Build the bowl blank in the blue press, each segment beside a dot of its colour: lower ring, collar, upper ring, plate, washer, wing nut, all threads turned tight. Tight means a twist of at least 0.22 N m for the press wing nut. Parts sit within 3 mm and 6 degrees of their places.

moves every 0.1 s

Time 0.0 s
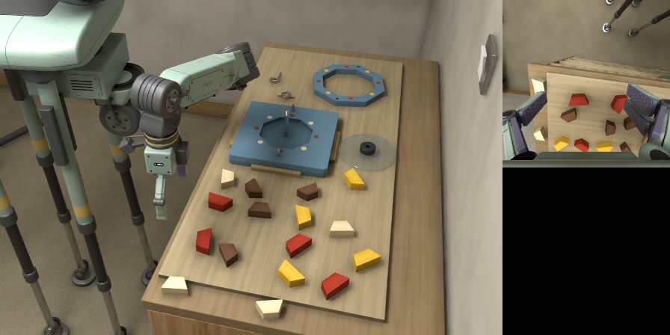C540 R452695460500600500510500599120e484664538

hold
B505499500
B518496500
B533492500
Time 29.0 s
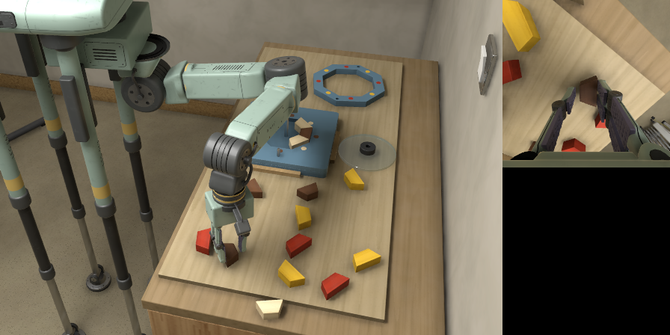C540 R483716444500600499407500463032e514668528

hold
hold
hold
hold
R501493504500499500500
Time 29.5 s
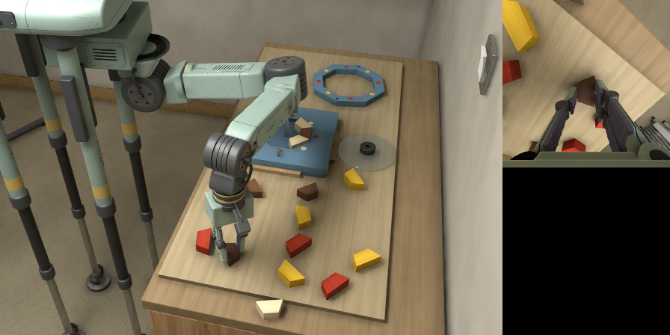C540 R483716444500600499407500463029e514668528

R503485511500497500500
R509479527500492500500
R515478543501486500500
R520481555501483500500
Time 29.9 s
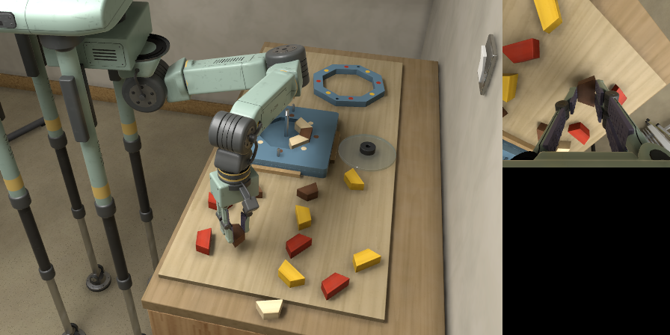C540 R487709455500600499412500453029e515664539

R521484559500481500500e498481565
R521487561500481501500e492481568
R520488561501481501500e489489567
R521491561501480501500e486498565
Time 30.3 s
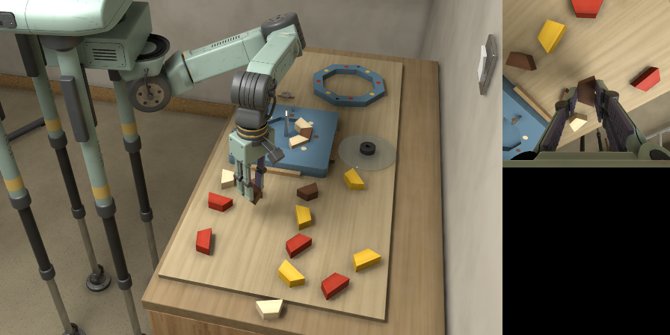C540 R494703477500600499425499433029e513658568

R522492563501480500500e481500564
R522494563501480500500e477504562
R522495563501480500500e471502561
R522498561501481500500e462492559
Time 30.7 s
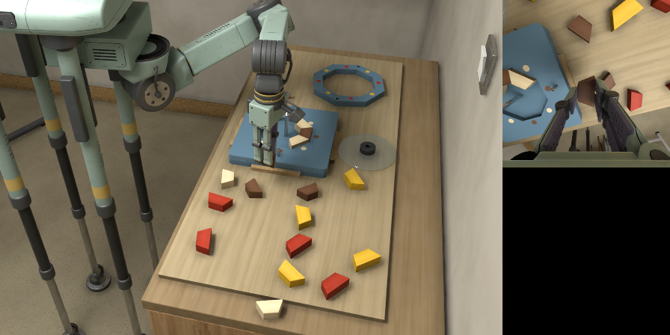C540 R503700503500600499448499414029e503659595

R521501560501481500500e459493554
R518504554500483500500
R514508542500487500500
R509509525501492500500
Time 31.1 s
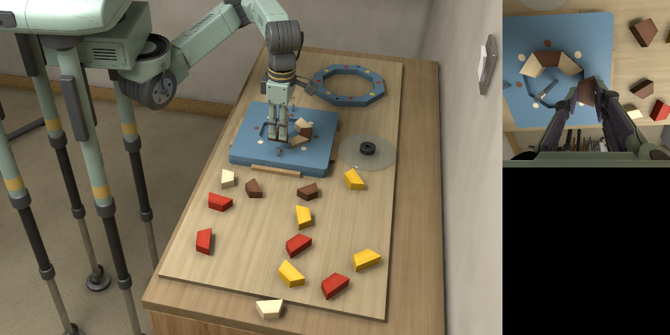C540 R511701527501600499472499404029e488660615

R505508512501496500500
R502506503
R500505500
hold
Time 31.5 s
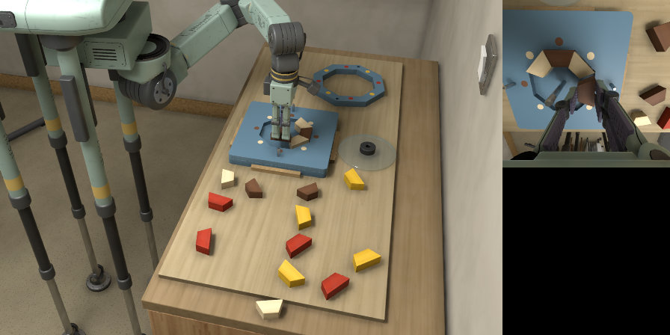C540 R513705532501600500477500403029e486661617

R500501500
hold
hold
R501503499
R501507499
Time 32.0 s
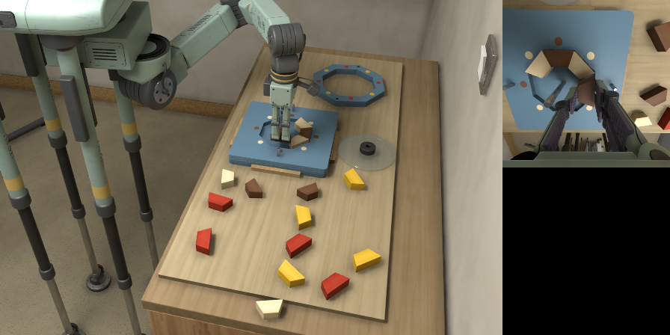C540 R513705532501600500477500403029e486661617

R501510499
R500511500
R500510499
R501509499
